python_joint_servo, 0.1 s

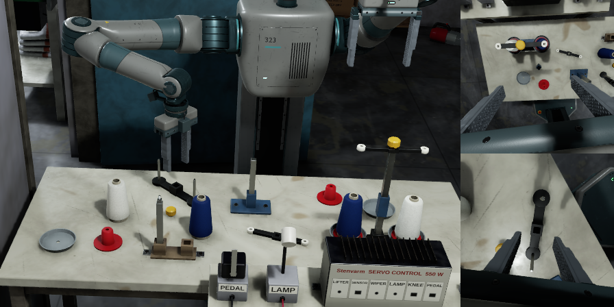R joints 114 72 -121 136 -91 79 20, 411 -362 107, 0 0 -100, -67 74 0, 62. L joints 130 12 -102 49 -58 113 -140, 657 122 538, 0 0 -100, 0 -100 0, 128. Torso joints 587. Base. Camera 2170 -398 1169, -86 10 -50, 9 100 4
right.servo_j([1.990, 1.253, -2.116, 2.371, -1.588, 1.376, 0.353])
right.gripper.move(0.062)
left.servo_j([2.266, 0.205, -1.773, 0.851, -1.011, 1.975, -2.450])
left.gripper.move(0.128)
torso.move(0.587)
base.move(0.000, 0.000, 0.000)

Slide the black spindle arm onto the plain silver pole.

right.servo_j([1.932, 1.247, -2.136, 2.365, -1.653, 1.332, 0.363])
left.servo_j([2.266, 0.204, -1.773, 0.850, -1.012, 1.975, -2.450])
